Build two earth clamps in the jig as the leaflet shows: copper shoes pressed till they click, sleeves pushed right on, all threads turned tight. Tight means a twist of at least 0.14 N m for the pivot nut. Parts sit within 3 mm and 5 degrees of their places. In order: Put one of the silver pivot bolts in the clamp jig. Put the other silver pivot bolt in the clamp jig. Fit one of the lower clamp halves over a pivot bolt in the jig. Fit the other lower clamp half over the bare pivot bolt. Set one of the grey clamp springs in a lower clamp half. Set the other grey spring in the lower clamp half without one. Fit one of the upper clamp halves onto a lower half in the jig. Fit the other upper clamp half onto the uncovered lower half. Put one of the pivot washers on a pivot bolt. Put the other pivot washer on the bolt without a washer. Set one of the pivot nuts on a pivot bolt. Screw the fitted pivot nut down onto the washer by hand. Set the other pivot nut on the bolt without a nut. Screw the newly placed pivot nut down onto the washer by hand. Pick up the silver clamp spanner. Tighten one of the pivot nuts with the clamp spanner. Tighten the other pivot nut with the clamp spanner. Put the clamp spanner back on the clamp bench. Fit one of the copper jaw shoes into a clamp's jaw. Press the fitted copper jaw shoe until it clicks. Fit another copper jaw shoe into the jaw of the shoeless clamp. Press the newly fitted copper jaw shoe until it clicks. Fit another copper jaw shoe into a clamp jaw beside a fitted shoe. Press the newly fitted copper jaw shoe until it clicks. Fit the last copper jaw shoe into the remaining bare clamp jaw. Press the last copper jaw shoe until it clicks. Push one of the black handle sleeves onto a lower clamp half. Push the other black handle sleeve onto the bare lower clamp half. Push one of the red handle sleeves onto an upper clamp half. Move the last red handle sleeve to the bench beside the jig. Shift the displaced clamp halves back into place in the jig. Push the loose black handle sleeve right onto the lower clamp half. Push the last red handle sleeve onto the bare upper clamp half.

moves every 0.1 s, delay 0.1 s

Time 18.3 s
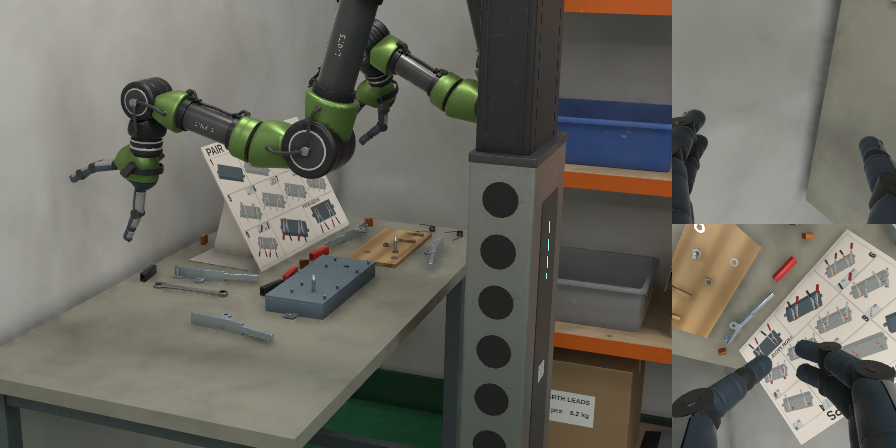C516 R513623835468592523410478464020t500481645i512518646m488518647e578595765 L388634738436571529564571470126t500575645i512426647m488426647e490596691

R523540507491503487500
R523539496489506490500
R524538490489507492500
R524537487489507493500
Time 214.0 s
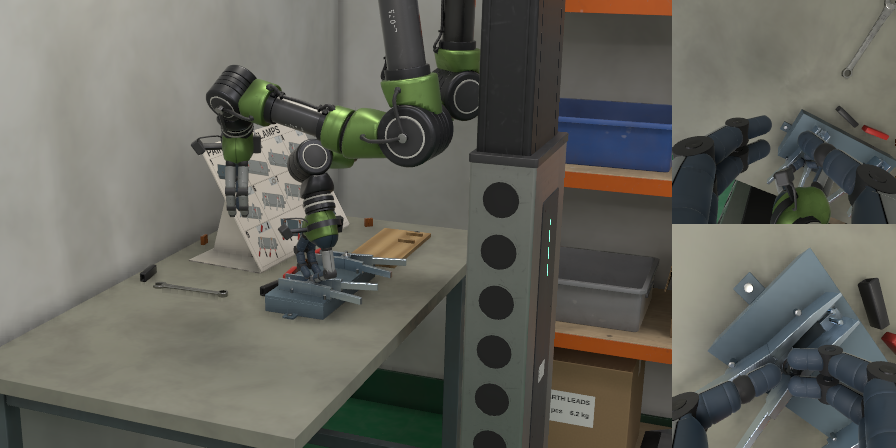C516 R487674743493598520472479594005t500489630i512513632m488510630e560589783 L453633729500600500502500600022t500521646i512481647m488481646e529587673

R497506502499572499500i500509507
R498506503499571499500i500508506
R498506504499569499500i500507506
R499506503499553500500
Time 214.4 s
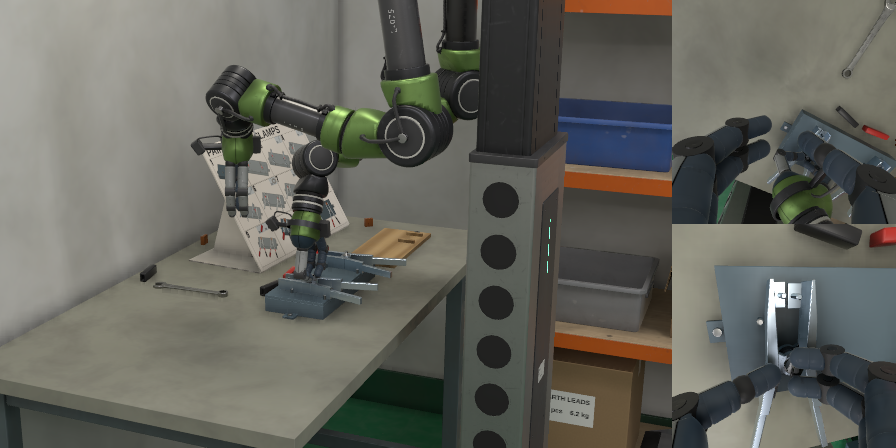C516 R486674743510598519550479584005t500489630i512513632m488510630e562589784 L453633729500600500502500600022t500521646i512481647m488481646e529587673

R501506502499531500500i500506505
Ri500505505m500500501
Ri500504504
Ri500503504
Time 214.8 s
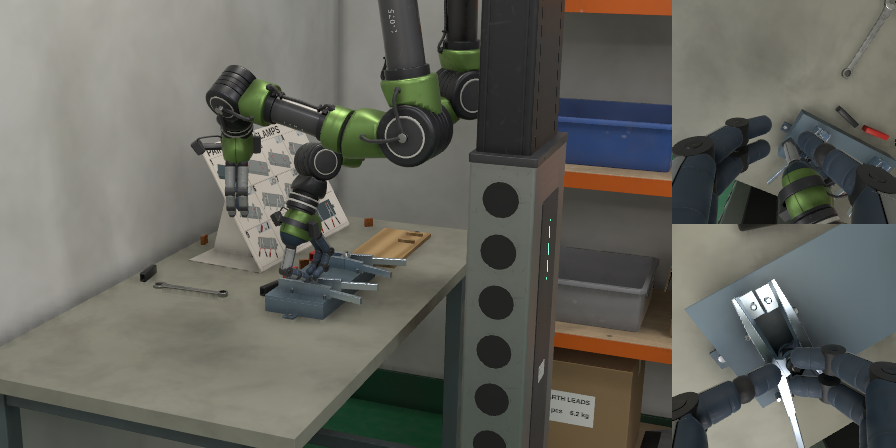C516 R485674743514598514571480568006t500489630i512514633m488511631e562589785 L453633729500600500502500600022t500521646i512481647m488481646e529587673

Ri500502504
R503505502i500501504m500499501
R503502502i500500503
R503498502
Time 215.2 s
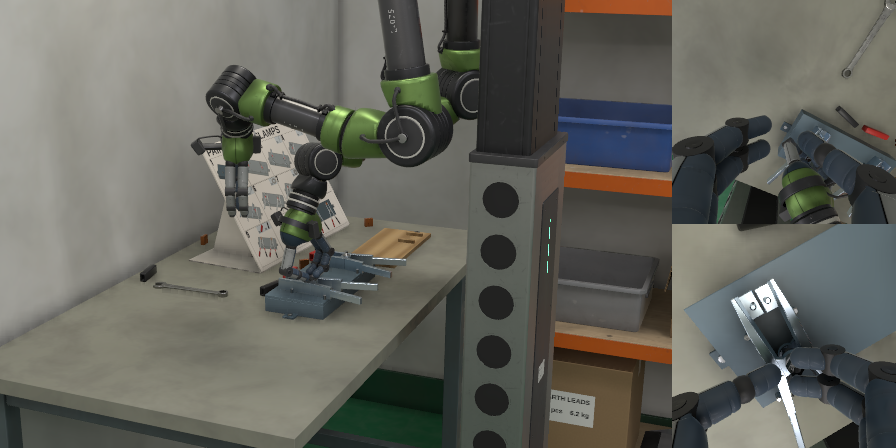C516 R485674744514598514571480568005t500489630i512513633m488510631e562589785 L453633729500600500502500600022t500521646i512481647m488481646e529587673

R503491502i500500502
R503485501
R502483500i500498498
R502487500i500497496m500500499
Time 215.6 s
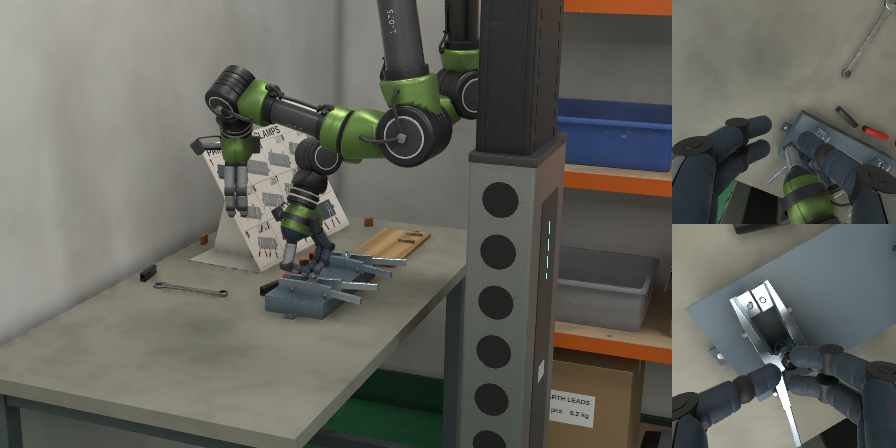C516 R486670744515598514571480568005t500489630i512513634m488510631e564589786 L453633729500600500502500600022t500521646i512481647m488481646e529587673

hold
R501497500
hold
hold
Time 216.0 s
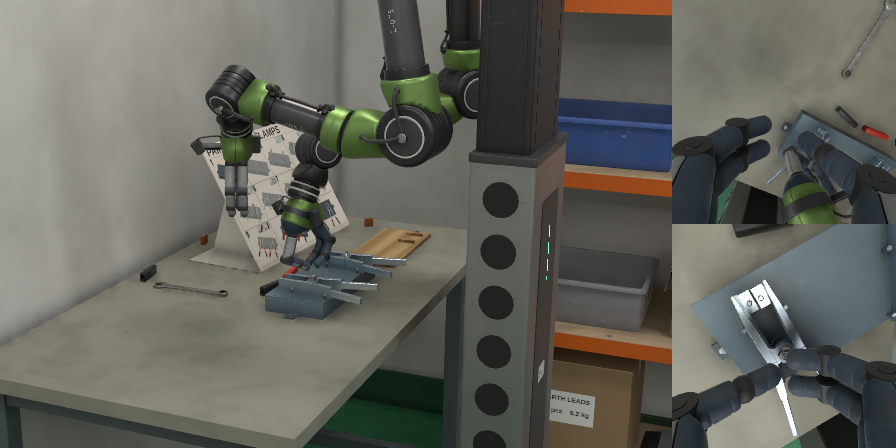C516 R486669744515598514571479568004t500489630i512510631m488510631e564589786 L453633729500600500502500600022t500521646i512481647m488481646e529587673

R504494507499501500500
R509489516498502500500
R517489533497503500500
R524493548495505499500
R529498560494506498500
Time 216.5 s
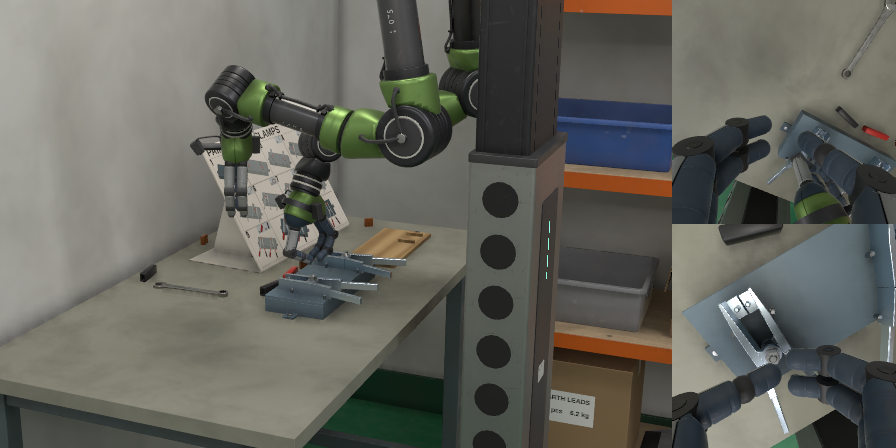C516 R489666751515598511572481567004t500489630i512510631m488510631e573587788 L452633729500600500502500600022t500521646i512481647m488481646e529587673

R531500566493507497500
R531501567492506496500
R531502567492506496500
R531502566492506496500
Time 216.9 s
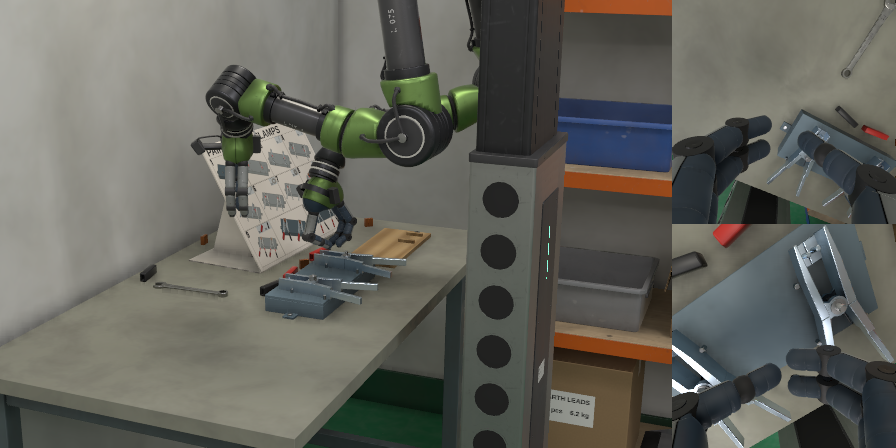C516 R500666773519598500577485562004t500489630i512510631m488510631e586584780 L453633729500600500502500600022t500521646i512481647m488481646e529587673

R531502566492507497500
R532501567492507498500
R533501568492508500500
R535500568493508502500
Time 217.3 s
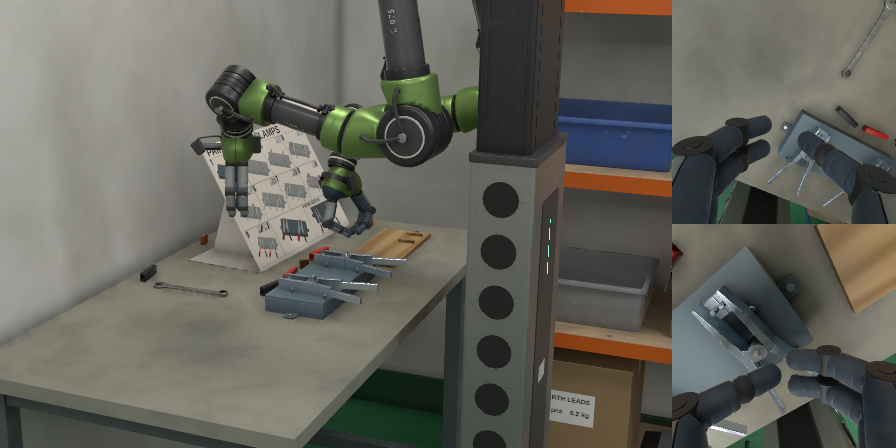C516 R511666795521597488581489557004t500489630i512510631m488510631e580584765 L453633729500600500502500600022t500521646i512481647m488481646e529587673

R537500567494509504500
R539500567494509505500
R540500567495510506500
R541499567495510506500
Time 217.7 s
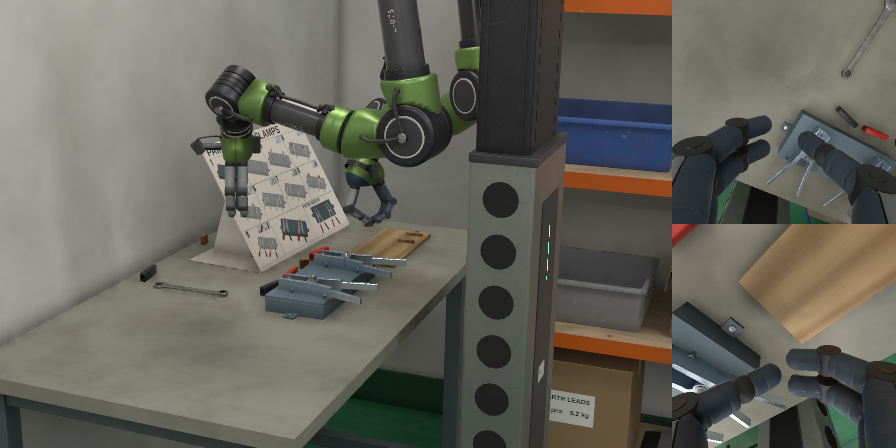C516 R523666817513597478588499548004t500489630i512510631m488510631e565587764 L453633729500600500502500600022t500521646i512481647m488481646e529587673

R541499567495510507500
R541501567495509506500
R541505566495509506500
R538516563495508504500
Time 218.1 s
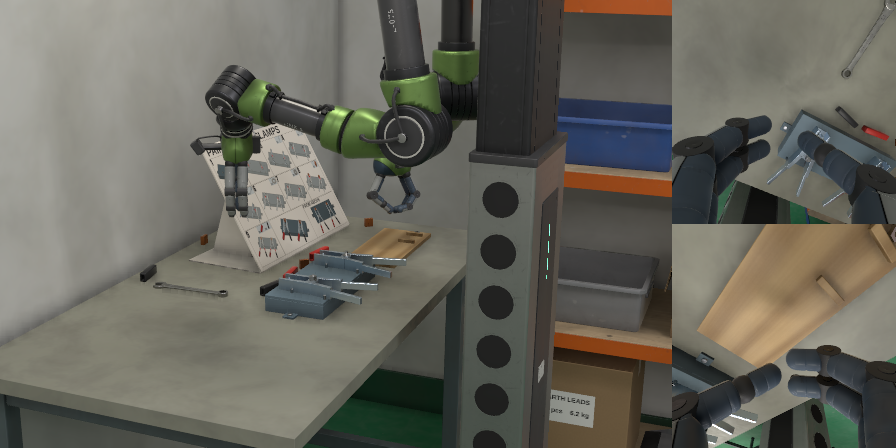C516 R538667841500595470593511536004t500489630i512510631m488510631e557589782 L453633729500600500502500600022t500521646i512481647m488481646e529587673

R534526556496507503500
R525529541497505502500
R516524525
R508514511500502500500
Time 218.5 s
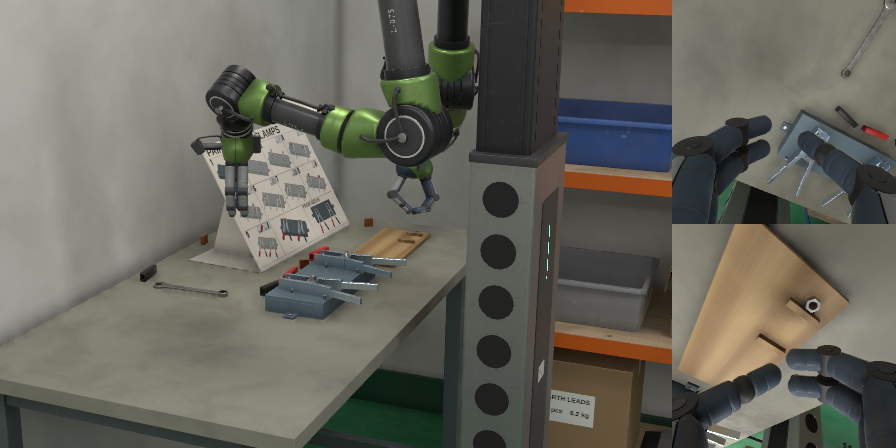C516 R547675856494594466594516529004t500489630i512510631m488510631e560586805 L453633729500600500502500600022t500521646i512481647m488481646e529587673

R503506503
hold
hold
hold
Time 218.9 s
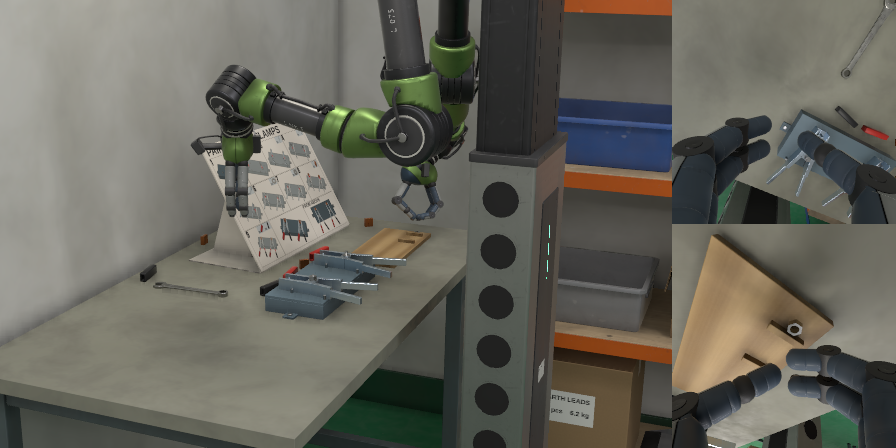C516 R548677858494594466595516528004t500489630i512510631m488510631e560586807 L453633729500600500502500600022t500521646i512481647m488481646e529587673

hold
R500502500
R500505500
R499511499
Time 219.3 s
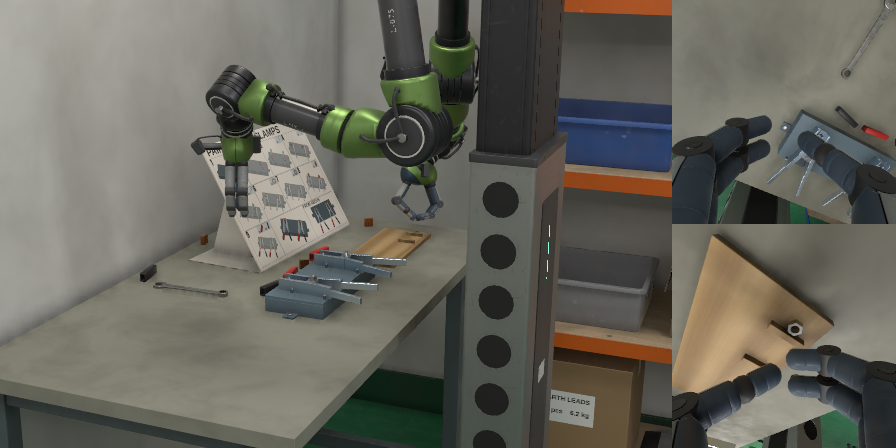C516 R548678858494594466595516528004t500489630i512510631m488510631e560585807 L453633729500600500502500600022t500521646i512481647m488481646e529587673

R498514499500499500500
R498514499
R499511499
R500508499500500500500
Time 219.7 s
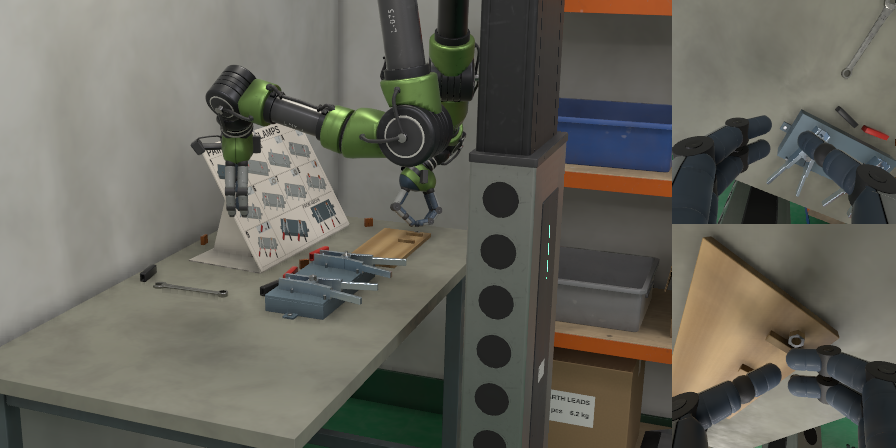C516 R548683858495594466595516529004t500489630i512510631m488510631e560584811 L453633729500600500502500600022t500521646i512481647m488481646e529587673

R500506499
R500504499
R500503499
R501501500
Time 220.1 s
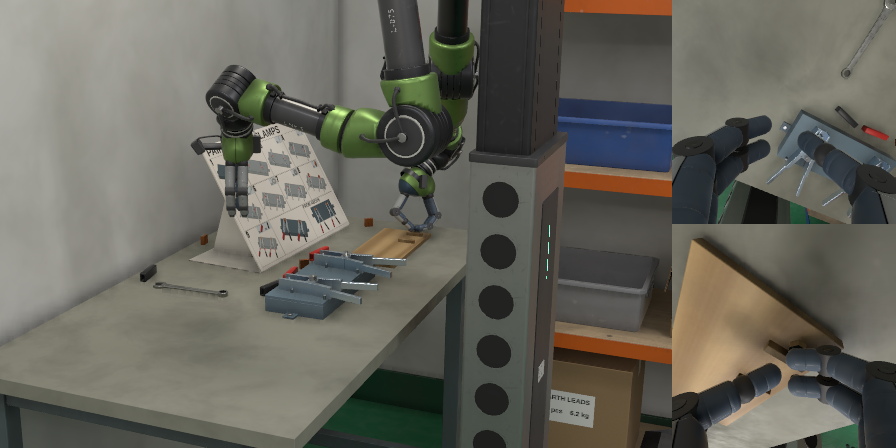C516 R548685858495594466595516528003t500489630i512510630m488510631e560584813 L453633729500600500502500600022t500521646i512481647m488481646e529587673

R501501501
R501501503
R501500505
R502500505
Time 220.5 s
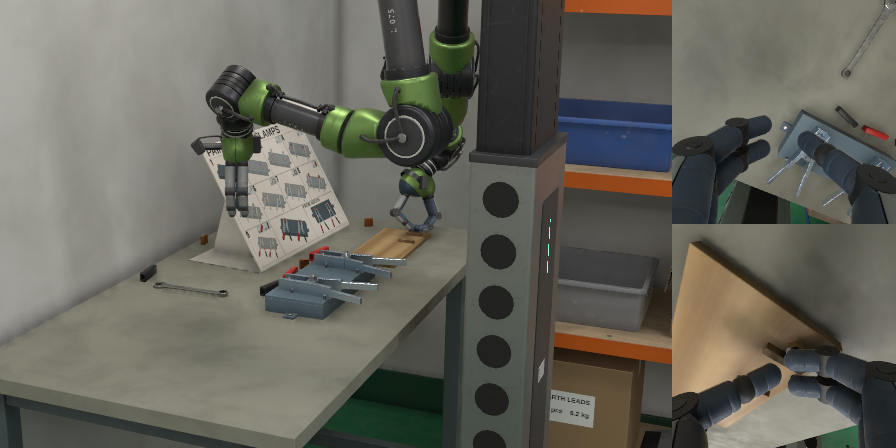C516 R548685859495594466595516528003t500489630i512509629m488510631e561583815 L453633729500600500502500600022t500521646i512481647m488481646e529587673

R502500504i500502502
R502500503
R501499503i500503503
R501498501
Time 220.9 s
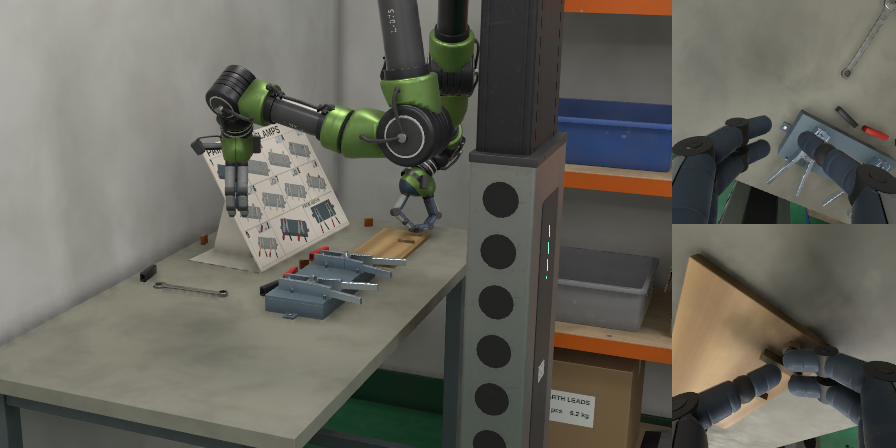C516 R548685861495594466595516528003t500489630i512508630m488510631e561582817 L453633729500600500502500600022t500521646i512481647m488481646e529587673

R501496500i500504503
R500492499
R500488499
R500484499i500500499
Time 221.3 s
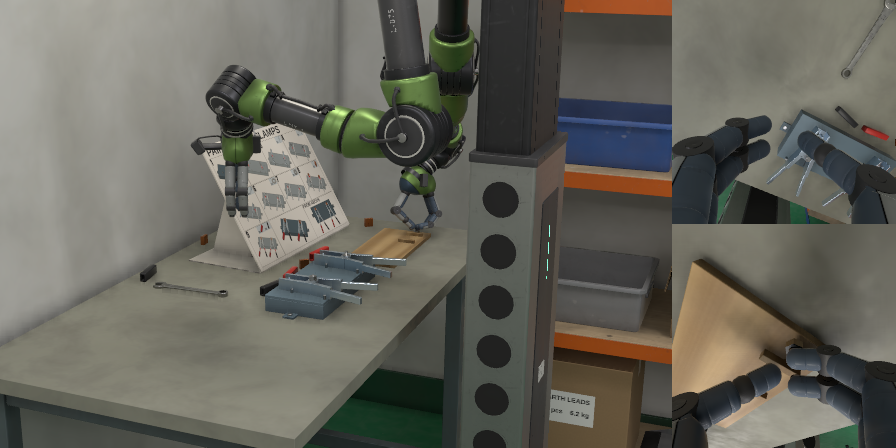C516 R548683861495594466595516528004t500489630i512512632m488510631e561583815 L453633729500600500502500600022t500521646i512481647m488481646e529587673

R501483499i500498498
R501485498
R501488499
R500492499
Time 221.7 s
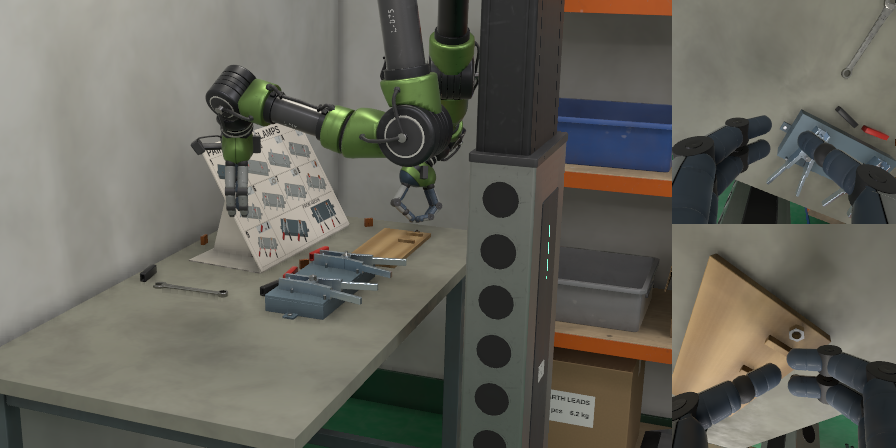C516 R548678861495594466595516529004t500489630i512510631m488510631e560584811 L453633729500600500502500600022t500521646i512481647m488481646e529587673

R500496499
hold
hold
R501497500504505498500t500496500i500504500m500504500
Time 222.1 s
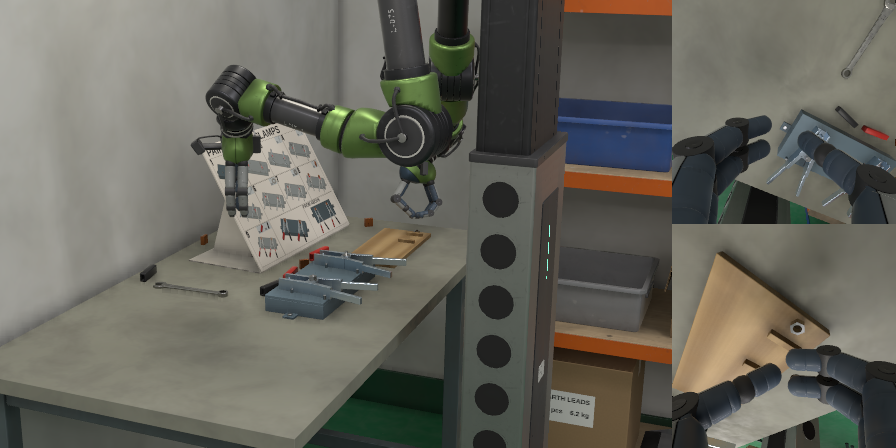C516 R548677861495594466595516528004t500489630i512510631m488510631e560584810 L453633729500600500502500600022t500521646i512481647m488481646e529587673

R502495501509512497500t500494500i500506500m500506500
R502496502517523495500
R503497503522532494500
R502498503522532495500
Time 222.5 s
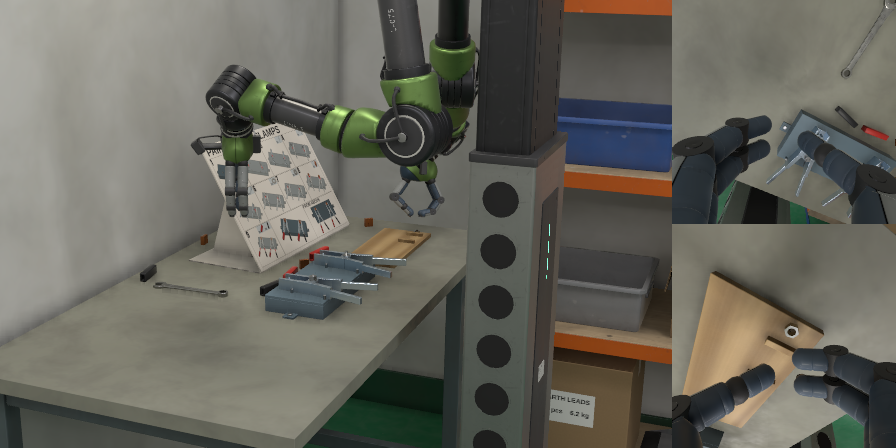C516 R549676863494598482599507509014t500484630i512516631m488515631e559588796 L453633729500600500502500600022t500521646i512481647m488481646e529587673

R503499503519527497500t500499500
R502504502512517499500
R501510501
hold
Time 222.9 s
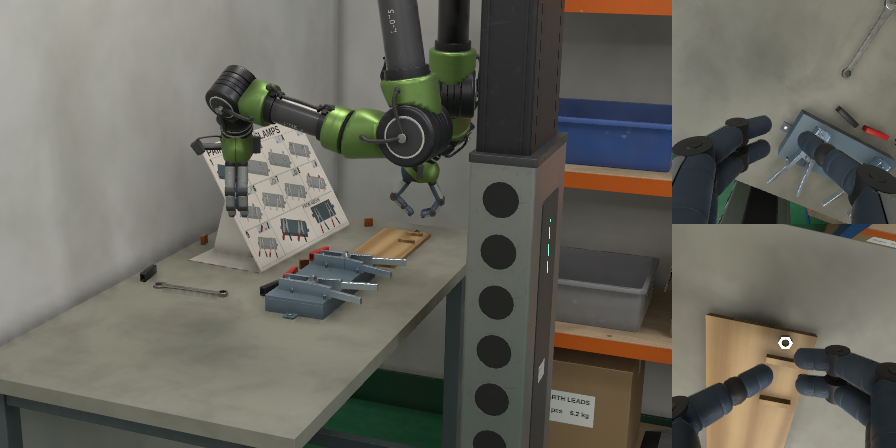C516 R549677864495600500599505485016t500483630i512516631m488516631e558589783 L453633729500600500502500600022t500521646i512481647m488481646e529587673

R501506500501500500500
hold
hold
hold
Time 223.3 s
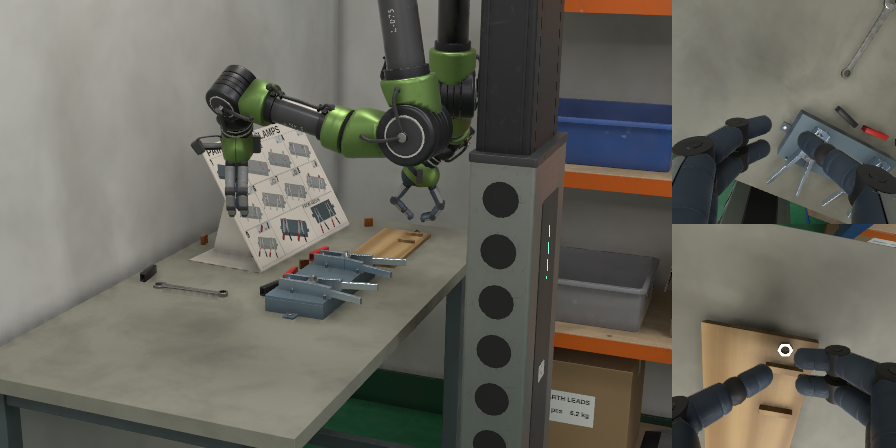C516 R549679864495600501599505485016t500483630i512516631m488516631e558589783 L453633729500600500502500600022t500521646i512481647m488481646e529587673

hold
R500499499
R500502499
R500506499
R501510499
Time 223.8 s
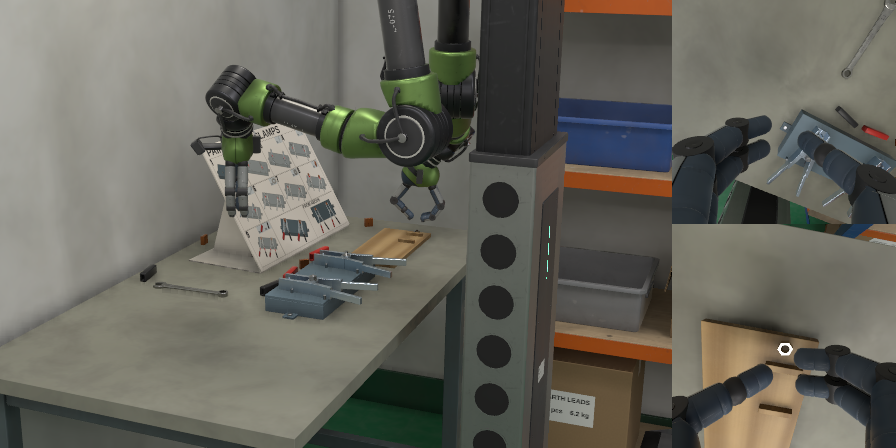C516 R549679864495600501599505485016t500483630i512516631m488516631e558589783 L453633729500600500502500600022t500521646i512481647m488481646e529587673

R501514498
R501515499
R501515499
R500512499
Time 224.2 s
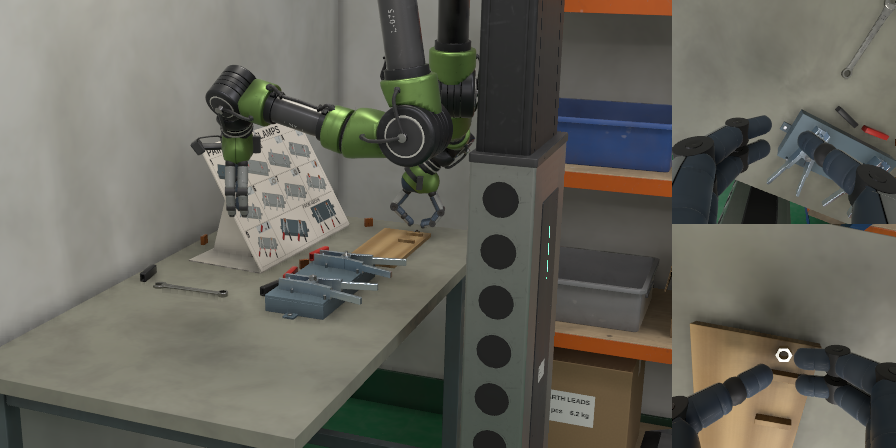C516 R549685864495600501599505485016t500483630i512516631m488516631e558589786 L453633729500600500502500600022t500521646i512481647m488481646e529587673

R500509499
R500505499
hold
hold
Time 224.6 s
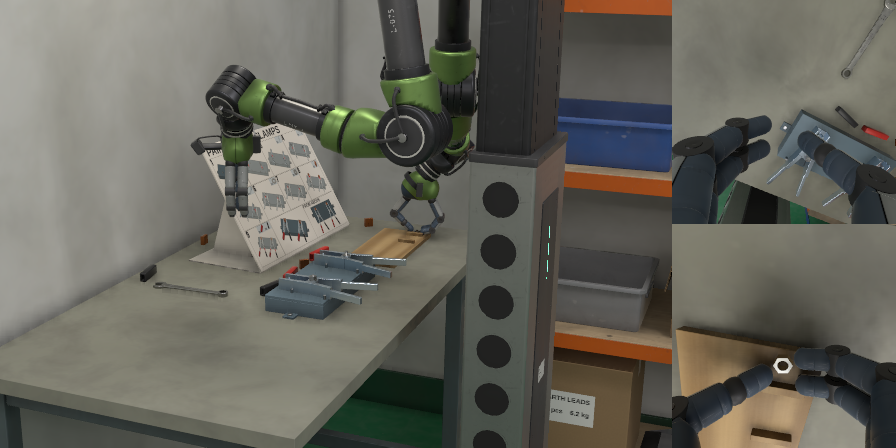C516 R549687864495600501599505485016t500483630i512516631m488516631e558589787 L453633729500600500502500600022t500521646i512481647m488481646e529587673

Rt500504500i500496500m500496500
R501500500t500505500i500495500m500495500
Rt500505500i500495500m500495500
Rt500505500i500495500m500495500
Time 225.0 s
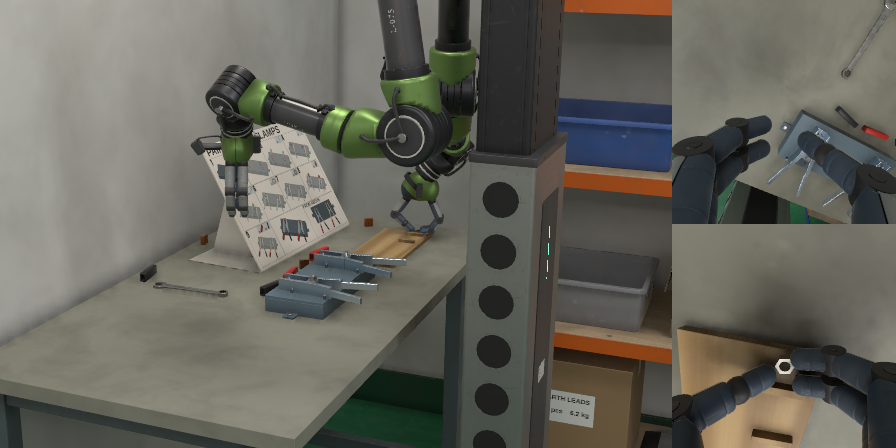C516 R549687864495600501599505485008t500487630i512512631m488512631e558589787 L453633729500600500502500600022t500521646i512481647m488481646e529587673

Rt500501500i500499500m500495500
Rm500495500
Ri500500499m500495499
Rt500503499i500497499m500499499
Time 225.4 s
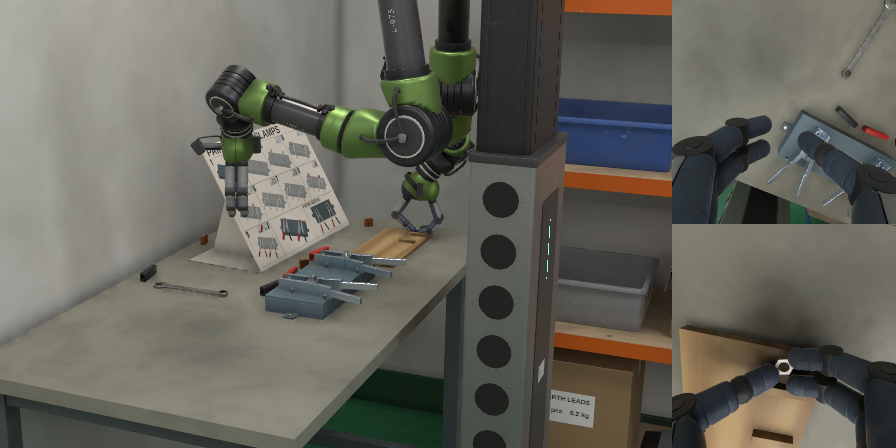C516 R549687864495600501599505485005t500487630i512512631m488507631e558589787 L453633729500600500502500600022t500521646i512481647m488481646e529587673

R500500499m500501499
R500498499t500503499
R500495499
R500492499
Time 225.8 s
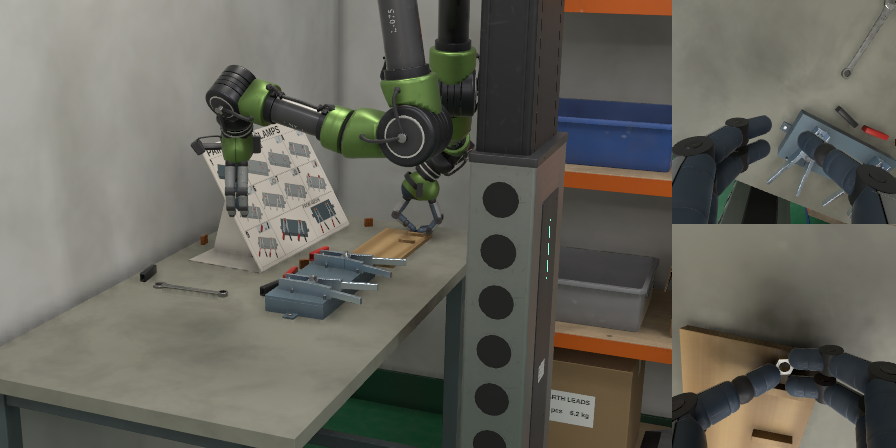C516 R549687864495600501599505485004t500489629i512512632m488508630e558589787 L453633729500600500502500600022t500521646i512481647m488481646e529587673

R501489499
R501488499i500497498m500499499
R501487499
R500488499
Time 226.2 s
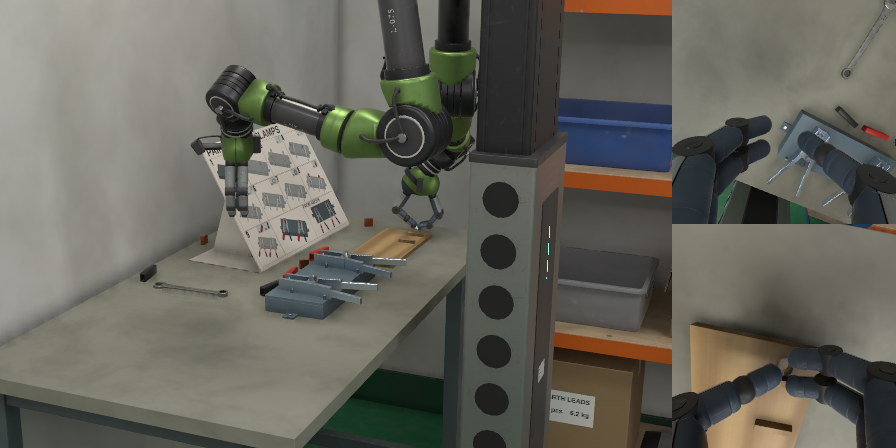C516 R549682864495600501599505485003t500490629i512512632m488507629e558589785 L453633729500600500502500600022t500521646i512481647m488481646e529587673

R500489499
R500492500
hold
hold
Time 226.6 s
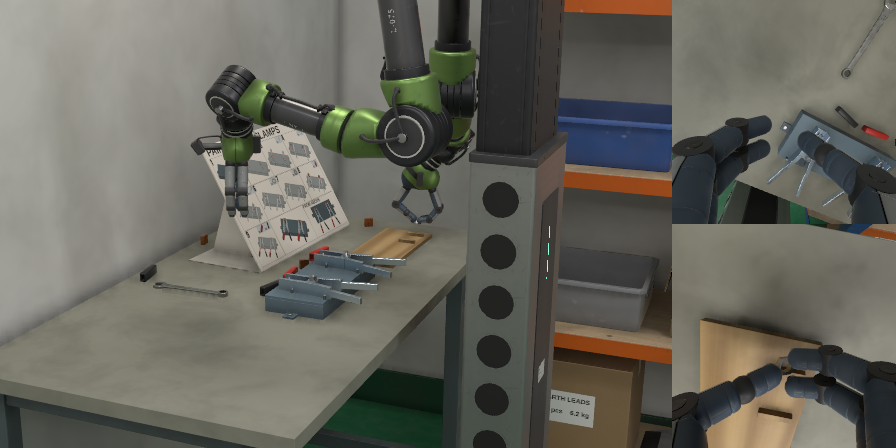C516 R549680864495600501599505485003t500490629i512512632m488507629e558589783 L453633729500600500502500600022t500521646i512481647m488481646e529587673

R501499499
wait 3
R498489495500493501500
R494477489501486501500
R489466480502474502500
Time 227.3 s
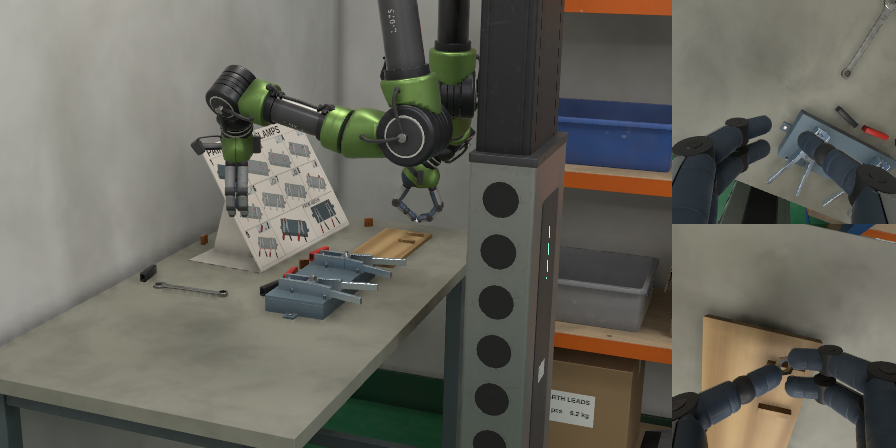C516 R549677863494600501599506492003t500490629i512512632m488507629e557589782 L453633729500600500502500600022t500521646i512481647m488481646e529587673

R485462471503464502500
R483471466504457503500
R482484463504454503500
R481495463505453503500i500496497
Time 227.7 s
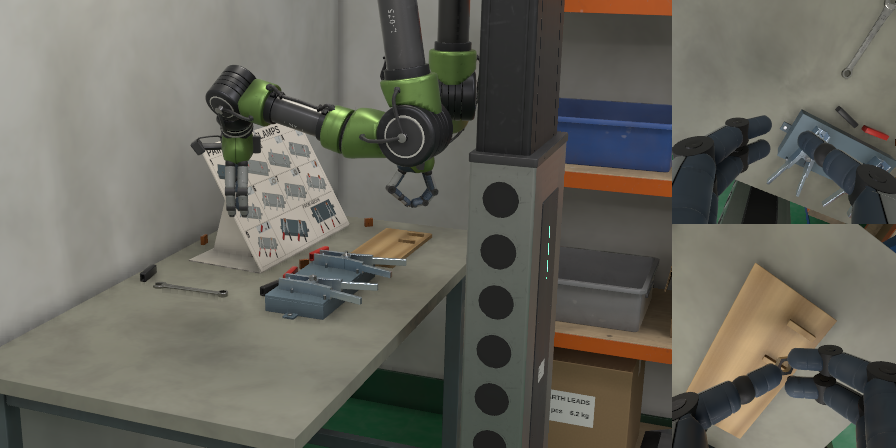C516 R542667851491600502590507543003t500490629i512512631m488507629e557589775 L453633729500600500502500600022t500521646i512481647m488481646e529587673

R481500463506453503500
R481502463507453503500
R481503462508453503500
R481502463509453503500
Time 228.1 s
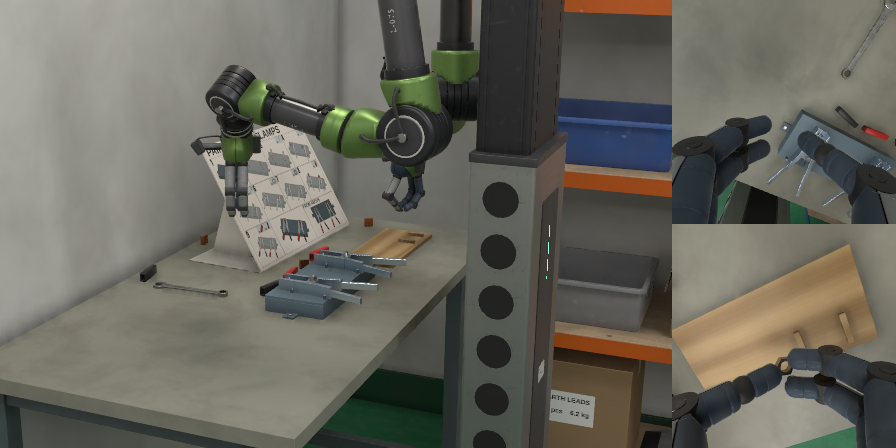C516 R536667840487599505559504581003t500490629i512511631m488507629e558588769 L453633729500600500502500600022t500521646i512481647m488481646e529587673

R481502462509453503500
R482502463508453503500
R482502463508452503500
R482501464507452504500
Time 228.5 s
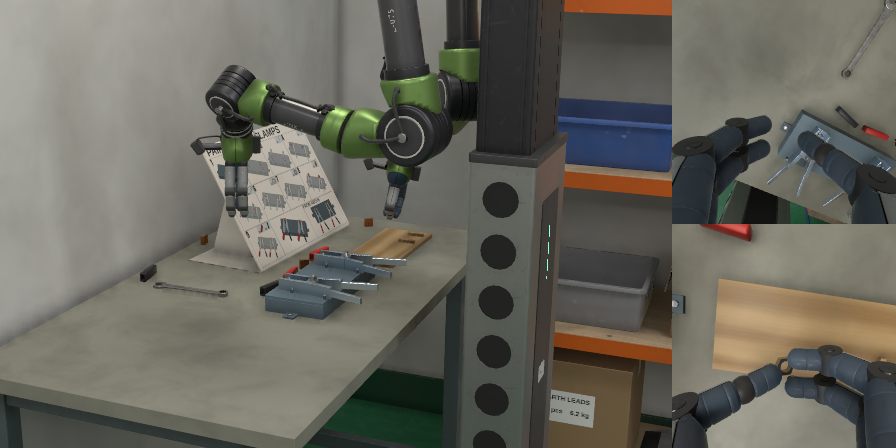C516 R529668828481598506507495600003t500490629i512511631m488507629e563587763 L453633729500600500502500600022t500521646i512481647m488481646e529587673

R482501464506451504500
R483500466505451504500
R483499466504450504500
R483498466503450504500
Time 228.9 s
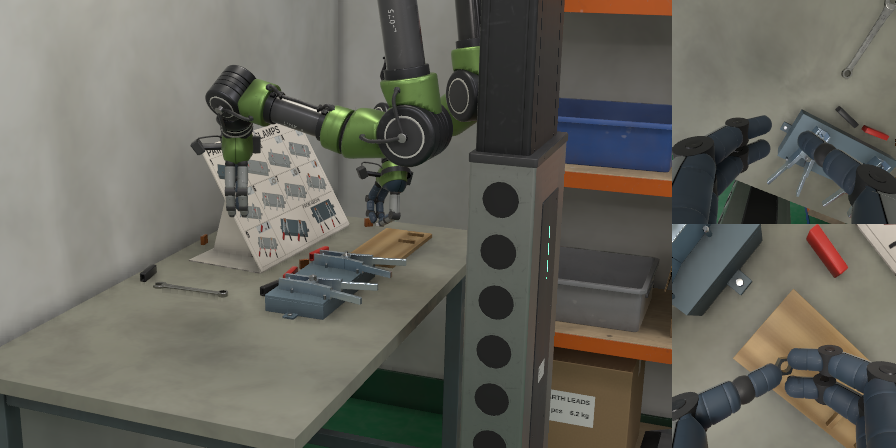C516 R522668816475597499451488586003t500490629i512511631m488507629e570586761 L453633729500600500502500600022t500521646i512481647m488481646e529587673

R482497466502450505500
R482497466500450505500
R482497467499450506500
R482497467498451507500
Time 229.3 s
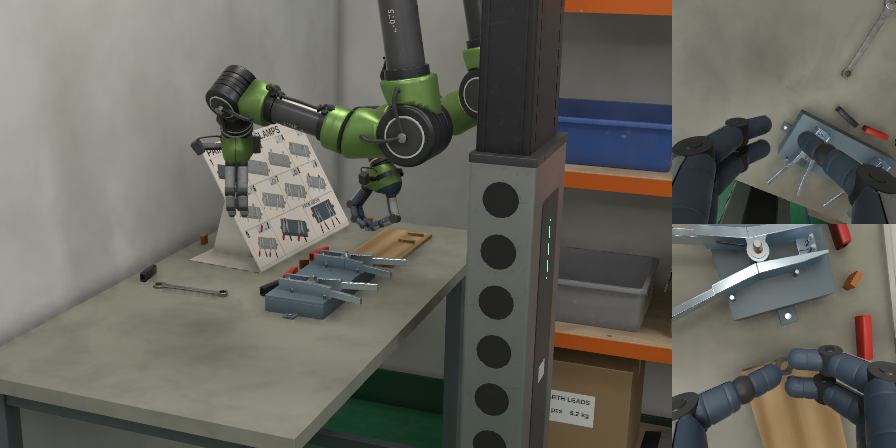C516 R516668804474595485412483544003t500490629i512511631m488507629e576585765 L453633729500600500502500600022t500521646i512481647m488481646e529587673

R482497467498451508500
R482496467498452510500
R482497467498453511500
R483499469498457512500
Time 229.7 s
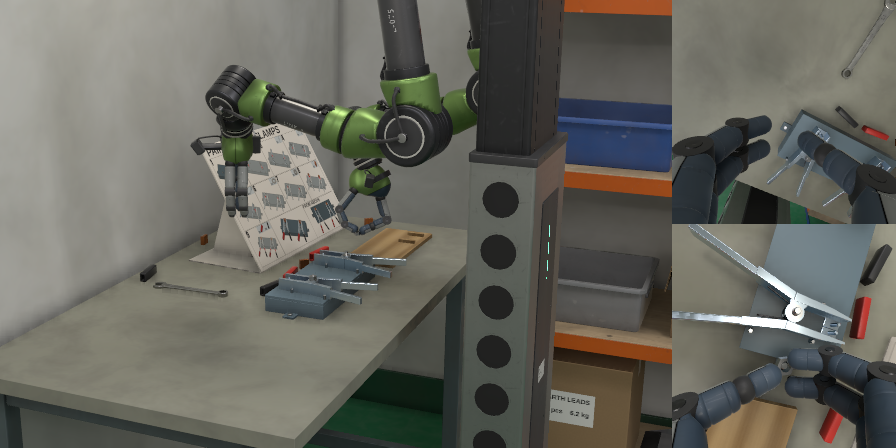C516 R509667792477592469404473490003t500490629i512511631m488507629e579586771 L453633729500600500502500600022t500521646i512481647m488481646e529587673

R484504472499462512500
R489510480499473510500
R494514488500484506500
R498512494
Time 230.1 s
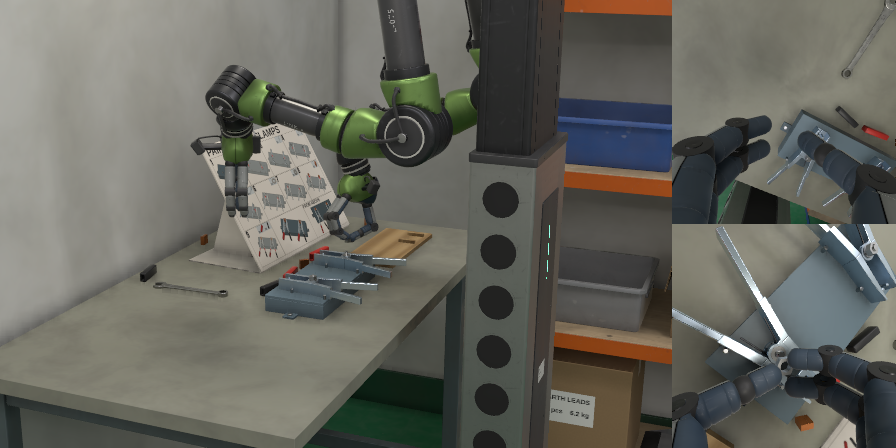C516 R504670784480590460418462456003t500490629i512511631m488507629e580586775 L453633729500600500502500600022t500521646i512481647m488481646e529587673

hold
R501502499500500501500
R501500500
hold
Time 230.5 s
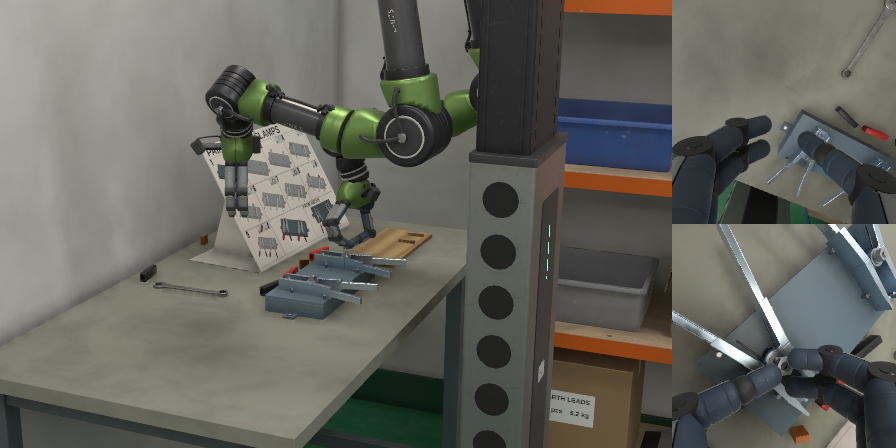C516 R504671784480589460419462455003t500490629i512511631m488507629e580586776 L453633729500600500502500600022t500521646i512481647m488481646e529587673

hold
R500500500
R500502500500500499500
hold
R500503499
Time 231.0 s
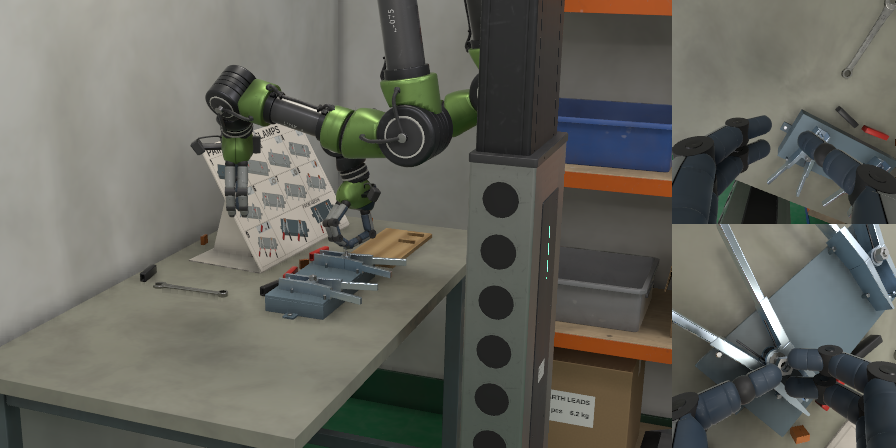C516 R504671784480590460419462455003t500490629i512511631m488507629e579586776 L453633729500600500502500600022t500521646i512481647m488481646e529587673

hold
R501502499
R501502500
R501502500
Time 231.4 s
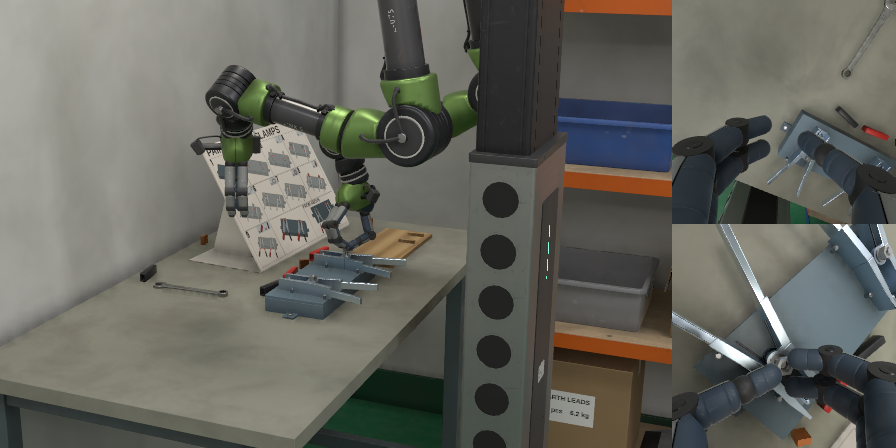C516 R504672784480590460419462455003t500490629i512511631m488507629e579586776 L453633729500600500502500600022t500521646i512481647m488481646e529587673

R500502500
R500502500500502500500
R501502500500508500500
R502501500500516500500
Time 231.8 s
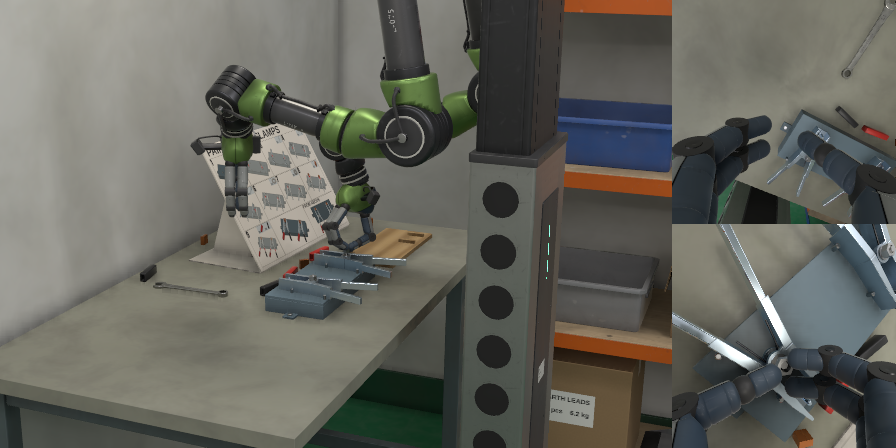C516 R504673784478590461417462460003t500490629i512511631m488507629e579586776 L453633729500600500502500600022t500521646i512481647m488481646e529587673

R503500499500528500500
R503500498500539500500
R503500498500546500500
R503500498500550500500
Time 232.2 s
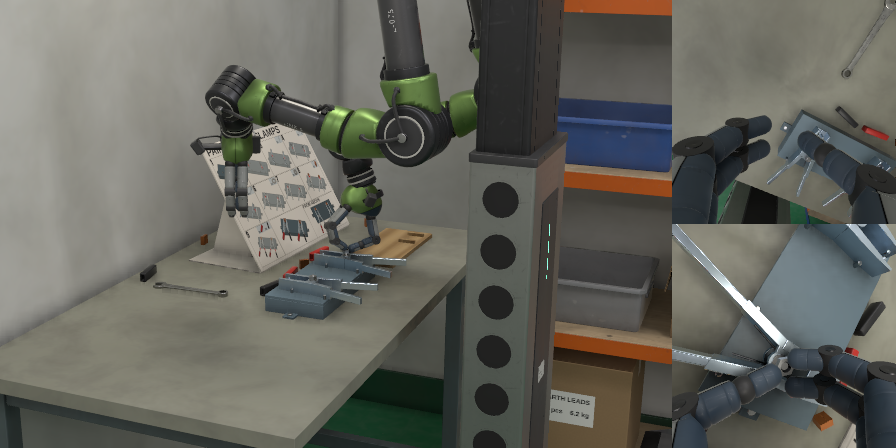C516 R504673784466590472408462493003t500490629i512511631m488507629e584585774 L453633729500600500502500600022t500521646i512481647m488481646e529587673

R503499498500552500500
R503500498500552500500
R502500498500546500500
R502500498499537500500
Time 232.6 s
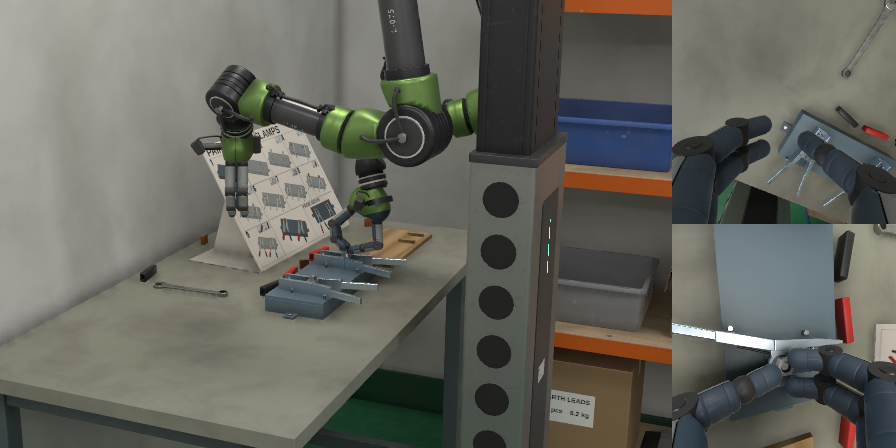C516 R505673784456590497420462546003t500490629i512511631m488507629e591582773 L453633729500600500502500600022t500521646i512481647m488481646e529587673

R502499499499523500500
hold
hold
R500500500
